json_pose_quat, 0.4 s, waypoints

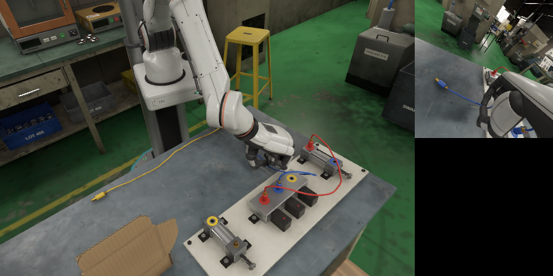R 633 154 851, 0 0 -100, 8 100 0, 0, tips 25 57 155, 27 75 157, 9 64 89, -14 61 80, -31 59 72. Base. Camera 1126 -182 1476, -72 23 -65, 36 93 -6
{"arm": {"position": [0.633, 0.154, 0.851], "rotation": [0.001, -0.038, -0.999, 0.001], "gripper": 0.000, "thumb": [0.025, 0.057, 0.155], "index": [0.027, 0.075, 0.157], "middle": [0.009, 0.064, 0.089], "ring": [-0.014, 0.061, 0.080], "little": [-0.031, 0.059, 0.072]}, "base": [0.000, 0.000, 0.000]}

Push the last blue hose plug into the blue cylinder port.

{"arm": {"position": [0.638, 0.153, 0.847], "rotation": [-0.005, -0.039, -0.999, 0.001], "thumb": [0.025, 0.061, 0.152], "index": [0.027, 0.071, 0.155], "middle": [0.009, 0.063, 0.090], "ring": [-0.014, 0.061, 0.079], "little": [-0.031, 0.059, 0.073]}}
